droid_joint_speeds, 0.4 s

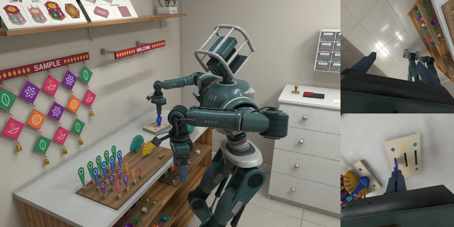R joints 108 103 -115 91 -94 82 -49, 289 -613 899, 0 0 -100, 61 -79 0, 2. L joints -7 109 17 111 111 -91 25, 361 408 1081, 0 0 -100, 0 -100 0, 110. Torso joints 396. Base. Camera 534 1223 1632, -16 -91 -37, -98 19 -3

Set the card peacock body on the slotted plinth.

[-0.02, 0.05, 0.01, 0.05, -0.02, -0.01, 0.02, 1.00, 0.00, 0.00, 0.00, 0.00, 0.00, 0.00, 0.00, 0.00, 0.000, 0.000, 0.000, 0.000]
